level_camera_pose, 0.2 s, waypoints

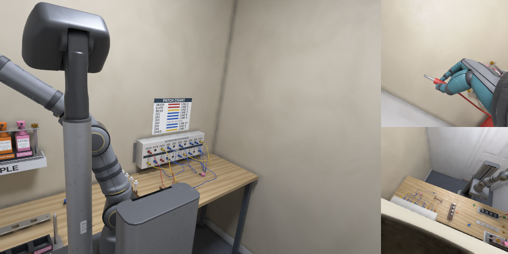R -667 -7 586, -98 -15 -9, -11 10 99, 2, tips 14 30 105, 13 51 106, 6 38 53. Base. Camera 777, 3 26 96, 99 -11 0
R333498397402485491489510599002t500500500i500500500m500500500 B500500500

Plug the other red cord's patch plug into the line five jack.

R333498397402485491489510599000t501508498i501492498
